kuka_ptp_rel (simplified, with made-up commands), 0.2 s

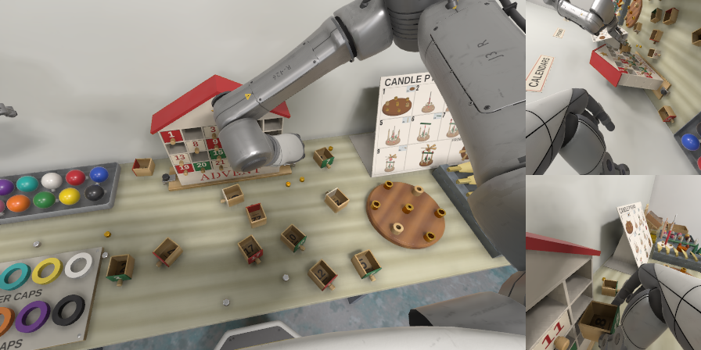R joints 96 34 -107 108 -116 94 11, 563 -135 153, 48 5 -88, 11 -99 0, 25, tips 14 22 134, 16 77 135, 7 49 68, -11 46 60. L joints 101 105 -120 106 -25 29 60, 588 426 342, 62 8 -78, -14 99 -1, 34, tips 13 -16 134, 16 -86 135, 7 -47 80, -11 -43 71. Torso joints 749. Base. Camera 128 -11 659, 59 -11 -80, -18 -98 0

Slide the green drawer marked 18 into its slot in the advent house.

R: PTP_REL {A1 -1.02, A2 -2.25, A3 0.09, A4 -1.47, A5 -0.72, A6 2.72, A7 6.29}
R: GRIP(10.0)
L: GRIP(34.9)
